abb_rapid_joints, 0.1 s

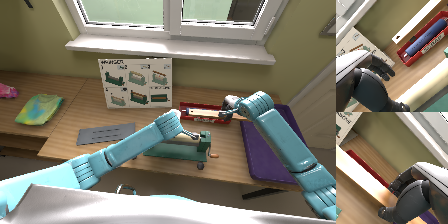R joints 24 28 -32 104 14 -76 36, 495 -207 965, 0 0 -100, 100 0 0, 26, tips 15 24 124, 21 65 125, 4 66 125. L joints 25 8 -55 101 -8 -86 55, 421 12 938, 0 0 -100, -100 1 0, 62, tips 15 -8 125, 21 -85 126, 4 -86 125. Torso joints 448. Base. Head 6 54. Camera 102 7 1495, 58 6 -81, 11 -99 0
T_ROB_R: MoveAbsJ [24.3,28.1,-32.0,104.1,14.5,-76.3,36.0], vmax, fine, tool0;
T_ROB_R: g_MoveTo 26.4;
T_ROB_R: Set_thumb [14.7,24.2,124.4];
T_ROB_R: Set_index [20.8,65.4,125.2];
T_ROB_R: Set_middle [3.7,65.9,125.0];
T_ROB_L: MoveAbsJ [25.0,7.8,-55.1,101.2,-7.5,-86.3,55.0], vmax, fine, tool0;
T_ROB_L: g_MoveTo 62.3;
T_ROB_L: Set_thumb [14.9,-7.9,124.6];
T_ROB_L: Set_index [21.5,-84.9,125.6];
T_ROB_L: Set_middle [3.8,-85.5,125.3];
Set_torso [448.2];
Set_base [0.0,0.0,0.0];
Set_head [6.0,54.1];

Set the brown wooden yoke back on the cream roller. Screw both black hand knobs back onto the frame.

T_ROB_R: MoveAbsJ [23.8,22.8,-35.9,106.4,8.2,-80.6,39.7], vmax, fine, tool0;
T_ROB_R: g_MoveTo 11.9;
T_ROB_R: Set_thumb [16.2,46.2,118.4];
T_ROB_R: Set_index [20.3,50.6,120.6];
T_ROB_R: Set_middle [4.1,58.6,122.3];
T_ROB_L: MoveAbsJ [22.7,14.5,-51.7,111.4,-4.4,-89.7,52.4], vmax, fine, tool0;
T_ROB_L: g_MoveTo 62.5;
T_ROB_L: Set_thumb [15.0,-8.0,124.6];
T_ROB_L: Set_index [21.4,-85.1,125.6];
T_ROB_L: Set_middle [3.8,-85.7,125.4];
Set_base [0.0,0.1,0.0];
